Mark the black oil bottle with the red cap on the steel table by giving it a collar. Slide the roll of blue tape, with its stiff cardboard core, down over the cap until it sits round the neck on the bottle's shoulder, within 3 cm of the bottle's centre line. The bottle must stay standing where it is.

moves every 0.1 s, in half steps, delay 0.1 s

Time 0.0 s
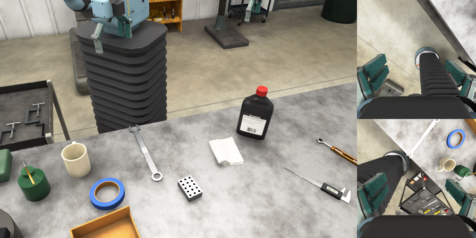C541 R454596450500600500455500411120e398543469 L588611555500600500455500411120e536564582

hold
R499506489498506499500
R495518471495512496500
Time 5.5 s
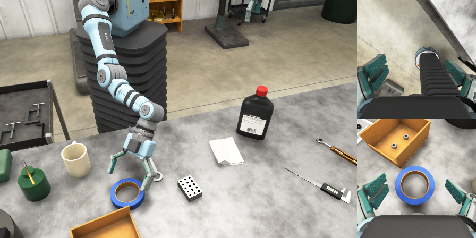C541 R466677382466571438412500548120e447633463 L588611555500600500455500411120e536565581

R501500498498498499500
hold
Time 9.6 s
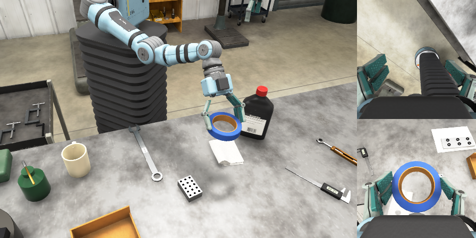C541 R548635411530573438410499455099e483612478 L588611554500600500455500411120e536565581

R578452566496466492500
R574456570496466492500
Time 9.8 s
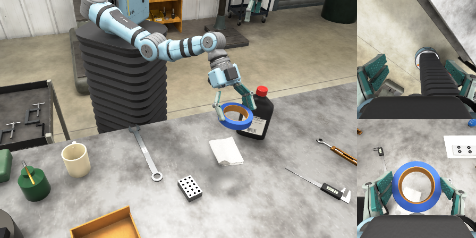C541 R554631416536571440415500448099e486610481 L588611555500600500455500411120e536565581

R574456577495464493500
R570462582497464495500
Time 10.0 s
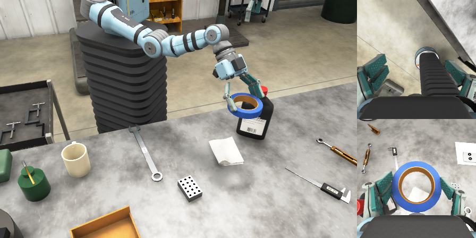C541 R562626424545569444422501437099e488609485 L588611554500600500455500411120e536565581

R569466586497464495500
R565470588497464495500
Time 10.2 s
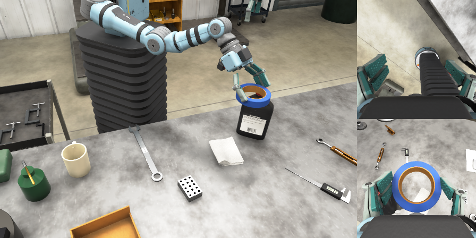C541 R572622436555567451433500425099e490607488 L588611554500600500455500411120e536565581

R556480581498466496500
R548490572498468499500
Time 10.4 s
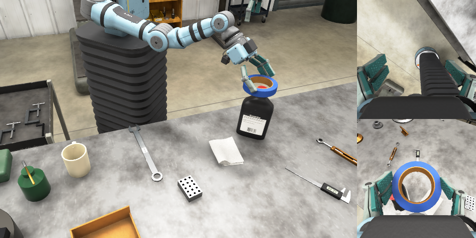C541 R576620442560566456441500420099e492606491 L588611555500600500455500411120e536565581

R534500556498474499500
R521504538500484497500
